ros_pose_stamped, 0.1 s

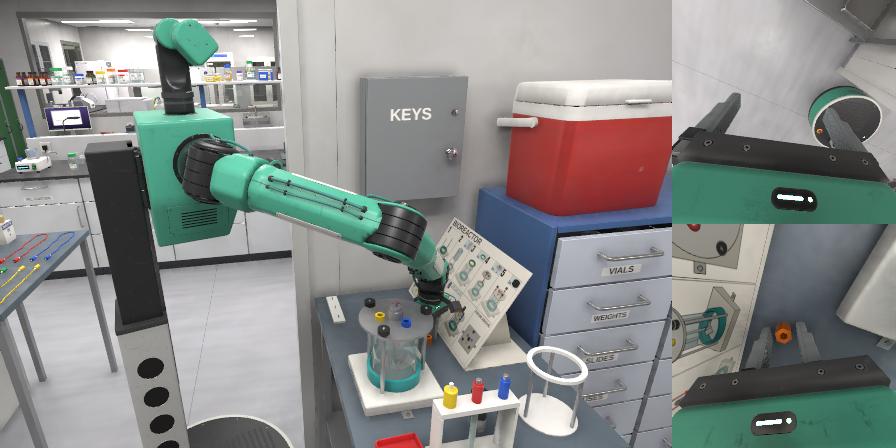R 595 -348 19, -1 -2 -100, -97 -25 1, 32. L 482 627 130, 0 0 -100, 0 -100 0, 110. Base. Camera -71 -1137 736, 41 84 -35, 90 -44 -2
right_pose: {position: {x: 0.5945, y: -0.3479, z: 0.0186}, orientation: {x: 0.790, y: -0.613, z: 0.002, w: 0.008}}
right_gripper: {position: 0.0324}
left_pose: {position: {x: 0.4824, y: 0.6272, z: 0.1300}, orientation: {x: 1.000, y: 0.000, z: -0.001, w: 0.001}}
left_gripper: {position: 0.1100}
base: {forward: 0.0000, left: 0.0000, turn_left: 0.000}

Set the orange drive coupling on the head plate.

right_pose: {position: {x: 0.5948, y: -0.3479, z: 0.0156}, orientation: {x: 0.789, y: -0.614, z: 0.003, w: 0.008}}
left_pose: {position: {x: 0.4822, y: 0.6271, z: 0.1301}, orientation: {x: 1.000, y: 0.000, z: -0.001, w: 0.000}}
